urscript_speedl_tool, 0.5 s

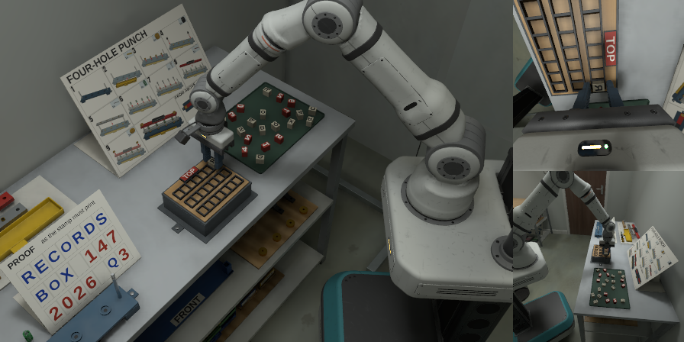R -103 1104 1001, 0 100 0, -77 0 64, 30. Base. Camera 1948, 1 75 66, 100 -1 0

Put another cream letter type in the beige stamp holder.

speedl(in_tool([-0.075, -0.005, -0.042, 0.00, 0.00, 0.14]), a=5)
rq_move(186)
set_base([0.000, 0.000, 0.000])
